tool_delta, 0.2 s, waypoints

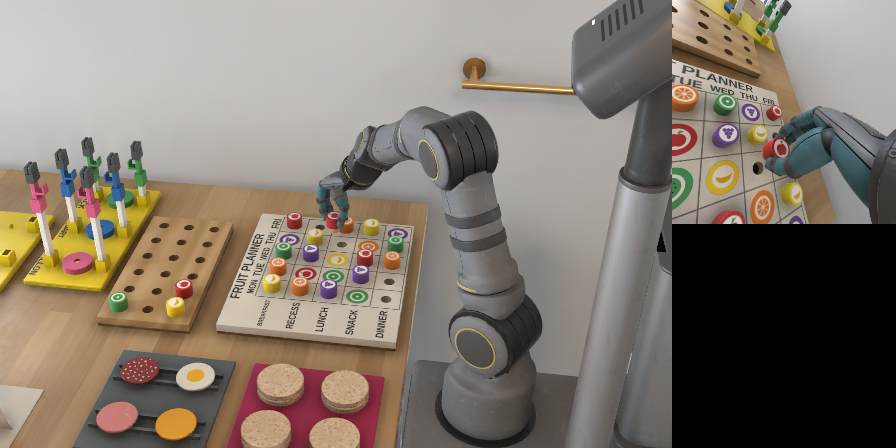R -8 901 1360, 0 100 0, -58 0 81, 23, tips 13 21 104, 20 57 105, 5 57 105. Base. Camera 984, 0 56 83, 100 1 0

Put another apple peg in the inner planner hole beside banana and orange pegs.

R488492526501500500485t501513497i499493498m500495498 B500501500
